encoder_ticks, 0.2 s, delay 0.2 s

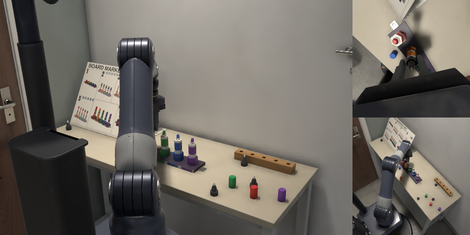R joints -36 43 63 0 74 143, 499 317 106, -1 0 -100, 95 -30 0, 33. Torso joints 454. Base. Camera -554 -592 693, 75 56 -37, 59 -81 -3
1641,2542,2766,2049,2888,3679,33,454,0,0,2048

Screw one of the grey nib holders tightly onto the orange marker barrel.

1642,2543,2764,2050,2892,3093,33,454,0,0,2048
